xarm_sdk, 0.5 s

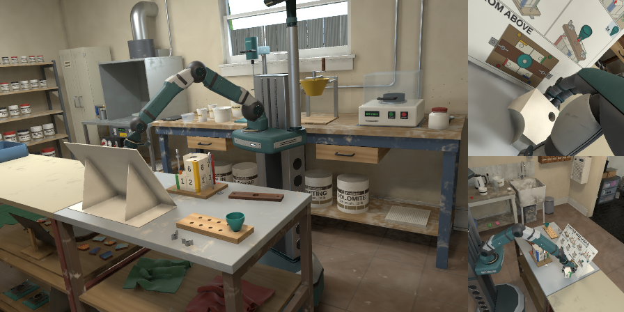R 698 -127 878, -13 -11 -99, 99 -3 -12, 73, tips 15 3 125, 24 91 126, 7 91 126. Base. Camera 1182 1421 1346, -55 -79 -26, -81 59 -8
arm.set_servo_cartesian([697.9, -127.0, 878.4, -172.9, 6.4, 89.1])
arm.set_gripper_position(642)
arm.move_thumb(14.7, 3.2, 124.6)
arm.move_index(24.3, 90.7, 125.7)
arm.move_middle(6.7, 90.8, 125.6)
base.move(0.0, 0.0, 0.0)

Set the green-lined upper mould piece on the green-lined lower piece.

arm.set_servo_cartesian([701.9, -123.5, 910.1, -173.6, 2.8, 82.5])
arm.set_gripper_position(628)
arm.move_thumb(14.7, 5.2, 124.6)
arm.move_index(24.2, 91.1, 125.7)
arm.move_middle(6.7, 89.8, 125.6)
